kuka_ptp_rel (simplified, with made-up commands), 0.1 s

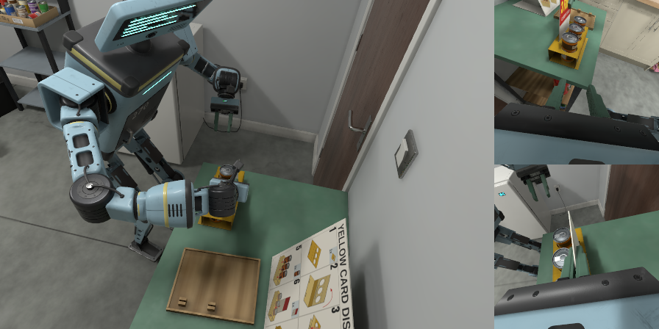R joints 108 48 -83 80 -42 73 -80, 549 -174 962, -17 81 -56, 98 22 1, 2. L joints 48 44 -28 141 -112 65 -8, 385 80 937, 28 -80 -53, -94 -34 1, 40. Torso joints 394. Base. Camera 789 -795 1723, -22 67 -71, 92 39 8

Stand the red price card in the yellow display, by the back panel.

R: PTP_REL {A1 -0.29, A2 0.02, A3 -0.01, A4 -0.06, A5 -0.07, A6 -0.09, A7 -0.26}
R: GRIP(3.2)
